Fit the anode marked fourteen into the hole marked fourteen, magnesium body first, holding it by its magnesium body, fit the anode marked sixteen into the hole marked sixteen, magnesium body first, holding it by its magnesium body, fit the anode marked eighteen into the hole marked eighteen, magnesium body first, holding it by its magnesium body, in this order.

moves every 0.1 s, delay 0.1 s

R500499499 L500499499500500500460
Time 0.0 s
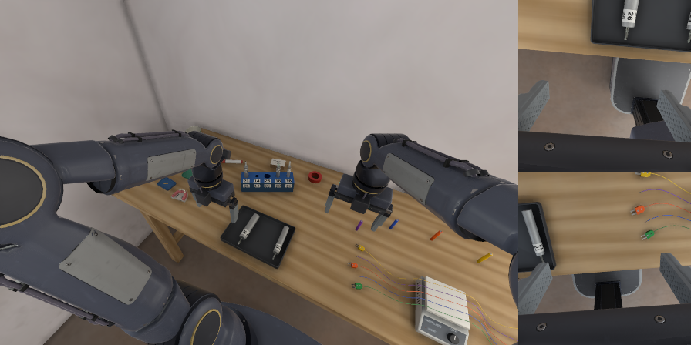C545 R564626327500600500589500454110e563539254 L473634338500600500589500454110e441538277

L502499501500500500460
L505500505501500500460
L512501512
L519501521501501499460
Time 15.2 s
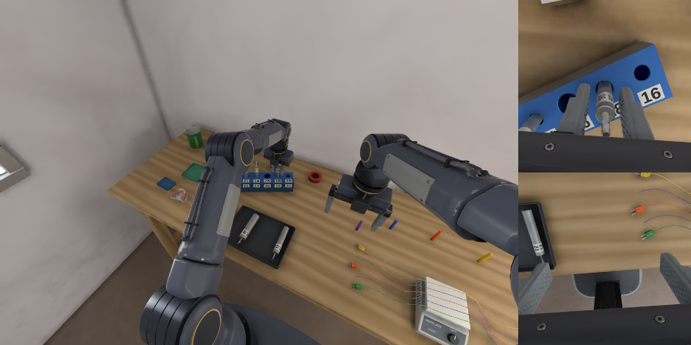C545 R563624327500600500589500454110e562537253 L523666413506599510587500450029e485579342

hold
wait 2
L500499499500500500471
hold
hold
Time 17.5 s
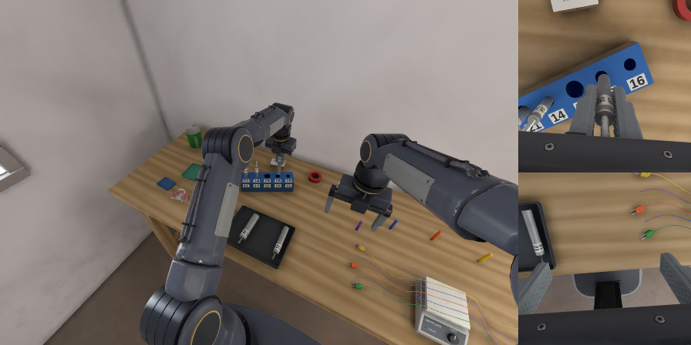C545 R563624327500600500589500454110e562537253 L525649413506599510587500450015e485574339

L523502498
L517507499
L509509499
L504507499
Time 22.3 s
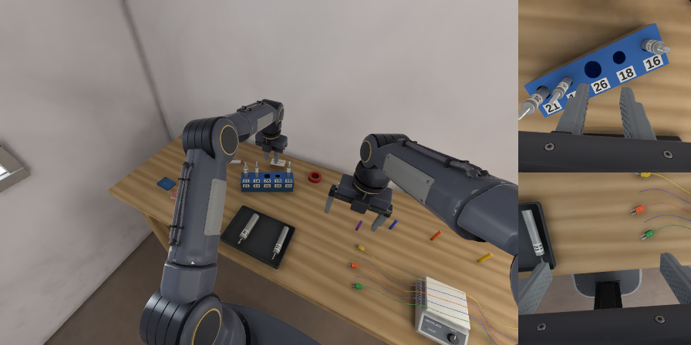C545 R563624327500600500589500454110e562537253 L512646410506599510587500450031e477567336

L450500495
L458500496
L465500497
L476500497
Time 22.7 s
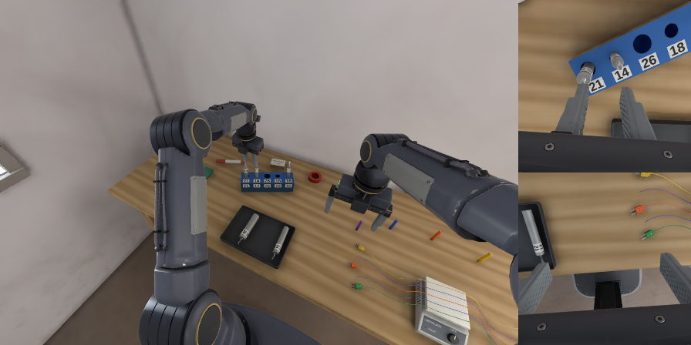C545 R563624327500600500589500454110e562537254 L491646409506599511587500450031e464561333

L485500497
L492499498
hold
hold
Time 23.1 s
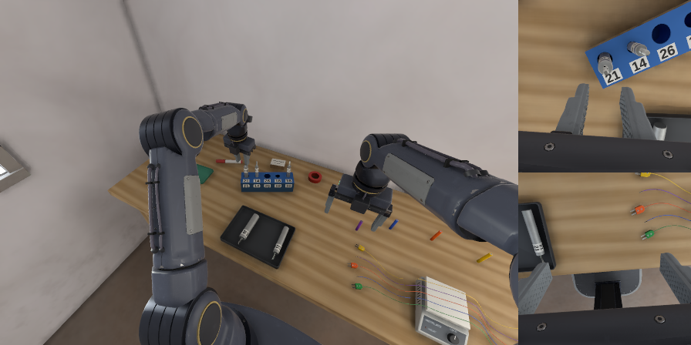C545 R563624327500600500589499454110e562537254 L486647408506599511587500450031e461560331

hold
L500499499
hold
L501503500
L503509502
L505518506500501500500
L506525508
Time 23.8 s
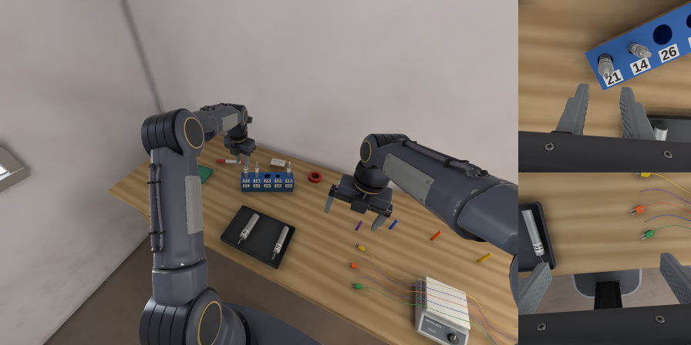C545 R563624327500600500589499454110e562537254 L486649409506599511587500450031e461561332

L505529507
L503527505500500500500
L502522503
L502517502
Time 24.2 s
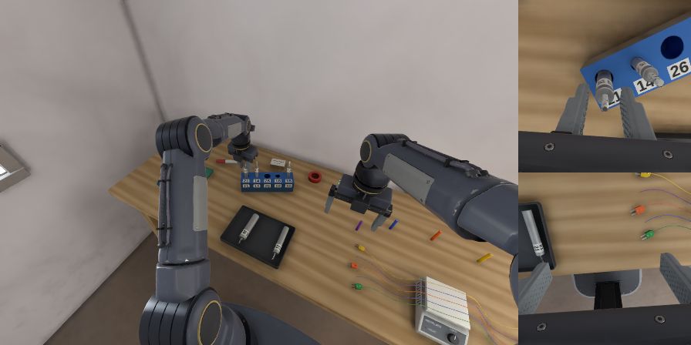C545 R563624327500600500589500454110e562537253 L488660412506599510586500450031e463568338

L502512501
L501507500
L501502499
hold
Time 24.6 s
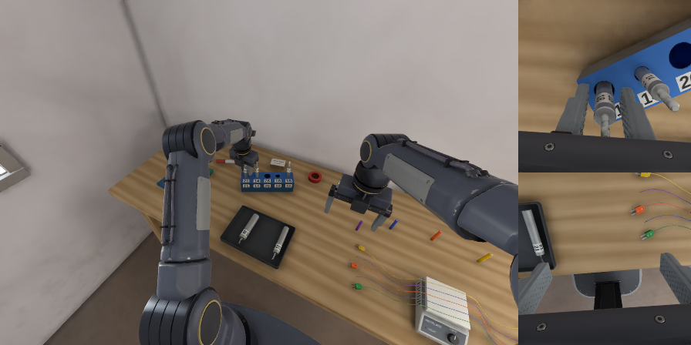C545 R563624327500600500589499454110e562537253 L488666413506599510586500450031e464572340

hold
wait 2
L500498499500500500469
hold
hold
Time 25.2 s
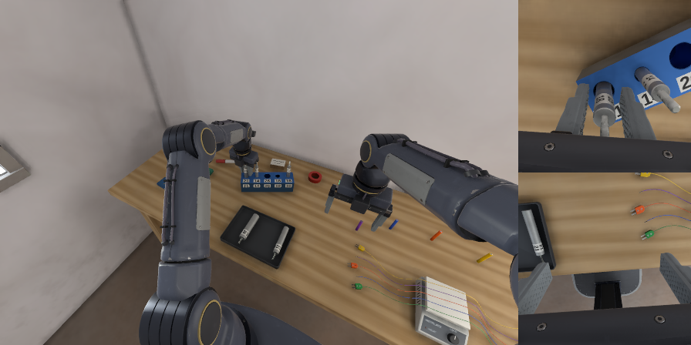C545 R563624327500600500589500454110e562537253 L488667413506599510586500450031e464572340

hold
hold
hold
hold
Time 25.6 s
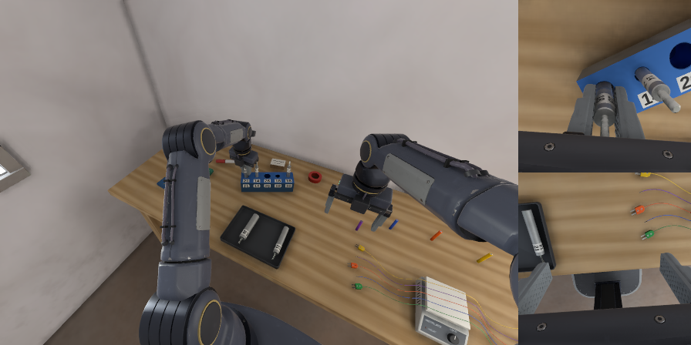C545 R563624327500600500589499454110e562537253 L488666413506599510586500450017e464572340

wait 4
L500494498
L500488498
L501477499
L501468499
L501465498
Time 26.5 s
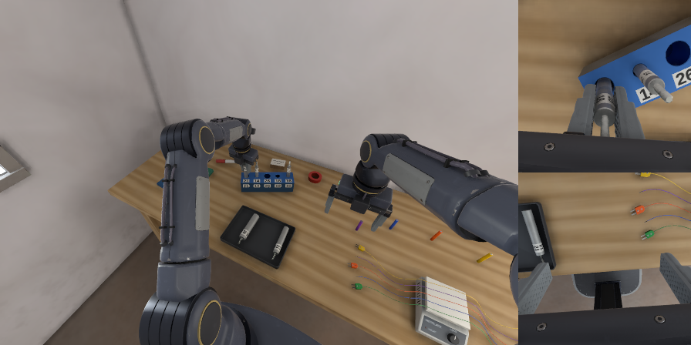C545 R563624327501600500589499454110e562537253 L488662413506599510586500450017e464570339

L502466495
L505475487
L511483480
L519491478
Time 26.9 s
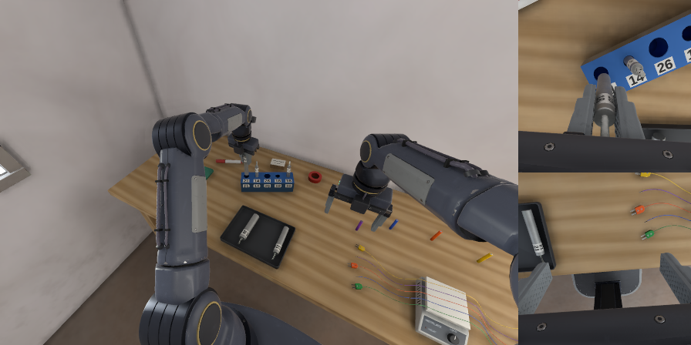C545 R563624327501600500589499454110e562537253 L490649411506599511586500450017e463563334

L529494480
L540497487
L548498494
L547500501
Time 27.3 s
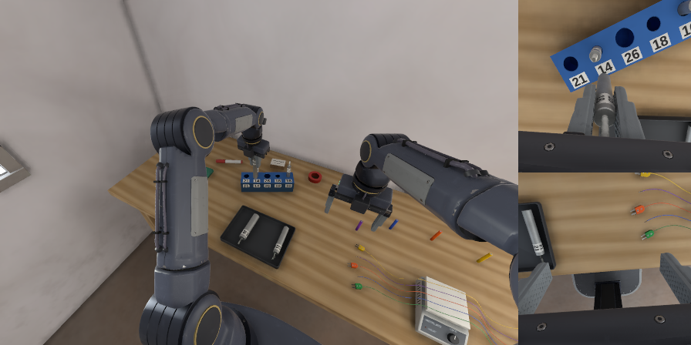C545 R563624327501600500589499454110e562537254 L501646404506599511586500450017e468559331

L543500507
L532501514
L523503519
L514507519
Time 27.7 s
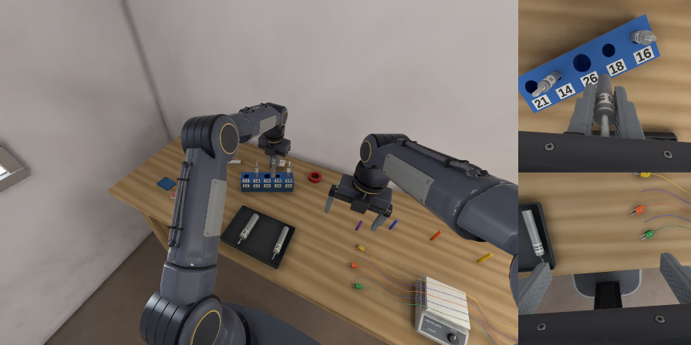C545 R563624327500600500589500454110e562537254 L519647407506599510586500450017e479565335

L508510514
L503510507
L501507502
hold
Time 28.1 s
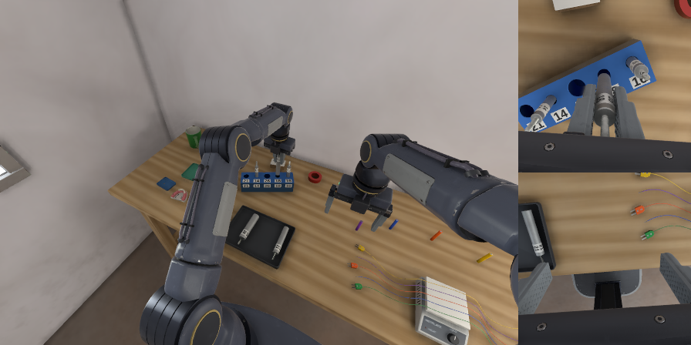C545 R563624327500600500589500454110e562537253 L523651413506599510586500450017e484574339

hold
hold
L500500498
L500502498
L500503499
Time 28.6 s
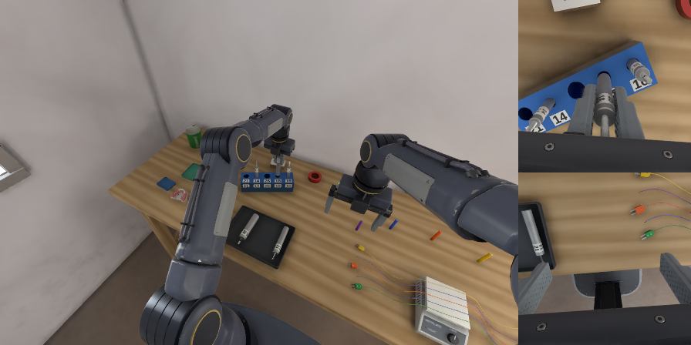C545 R563624327500600500589500454110e562537253 L523652413506599510586500450017e484574340

L500504499
L500506499
L500507498
L500509499
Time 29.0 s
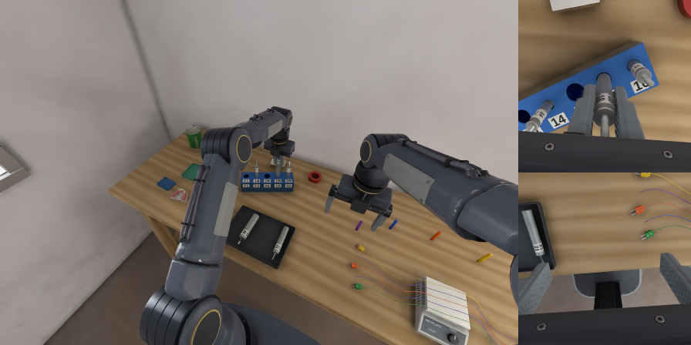C545 R563624327500600500589500454110e562537253 L523654413506599510586500450017e484575340

L500511499
L500513499
L500513499
L500513498
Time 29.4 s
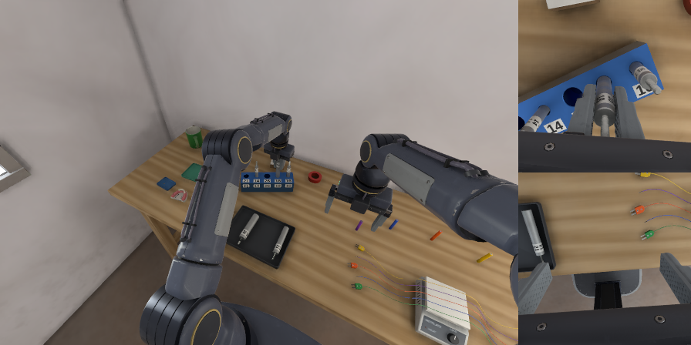C545 R563624327500600500589500454110e562537253 L523659413506599510586500450017e484577341

L500512498
L500510499
L500507499
L500505499
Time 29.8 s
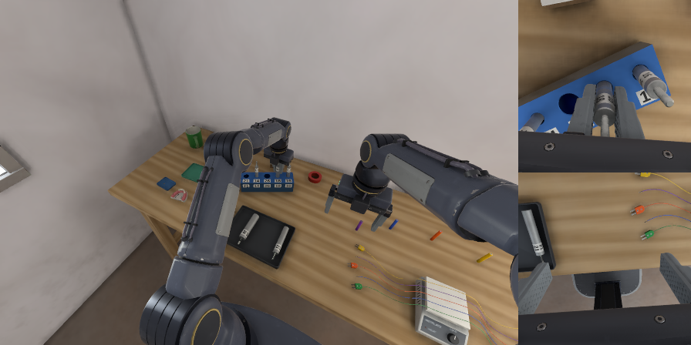C545 R563624327500600500589500454110e562537253 L523665413506599510586500450017e484579342

L500503499
L500501499
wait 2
L500501499500500500514
hold
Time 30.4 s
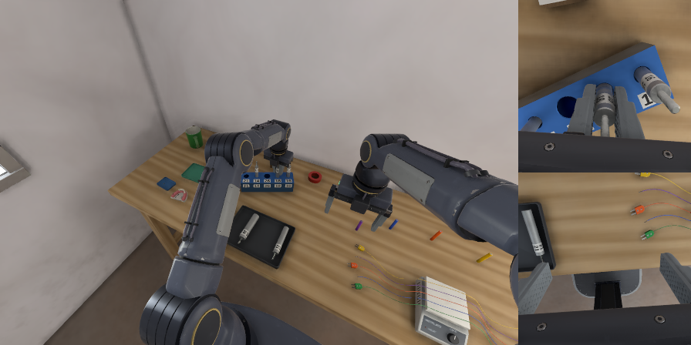C545 R563624327500600500589500454110e562537254 L523666413506599510586500450017e485580343

hold
hold
hold
hold
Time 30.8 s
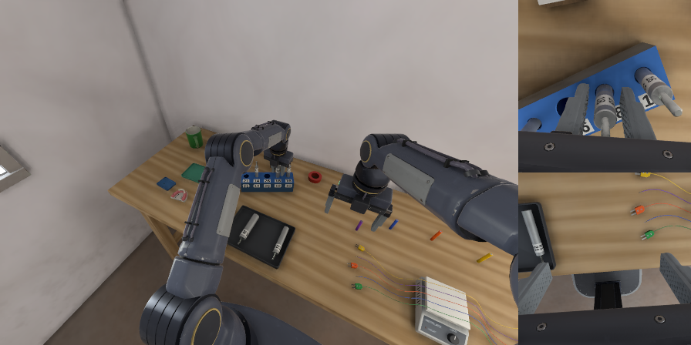C545 R563624327500600500589500454110e562537253 L523667413506599510586500450031e485580343

hold
hold
L500496498
L500492498
